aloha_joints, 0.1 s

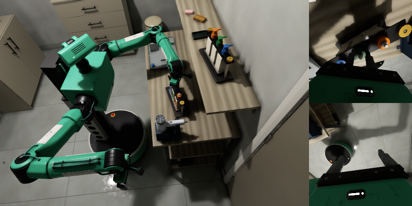R joints 18 116 -8 105 117 -95 10, 403 -565 330, 0 0 -100, 0 -100 0, 110. L joints 94 27 -89 95 -86 93 -133, 595 80 169, 0 1 -100, -35 -94 0, 32. Torso joints 529. Base. Camera 650 -773 1250, -15 55 -82, 99 11 -10
[1.648, 0.472, -1.547, 1.652, -1.498, 1.628, -2.313, 0.29, 0.320, 2.030, -0.136, 1.830, 2.047, -1.652, 0.174, 1.00, 0.529, 0.000, 0.000, 0.000]

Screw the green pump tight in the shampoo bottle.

[1.635, 0.473, -1.529, 1.651, -1.504, 1.639, -2.777, 0.26, 0.320, 2.030, -0.136, 1.830, 2.048, -1.652, 0.173, 1.00, 0.529, 0.000, 0.000, 0.000]
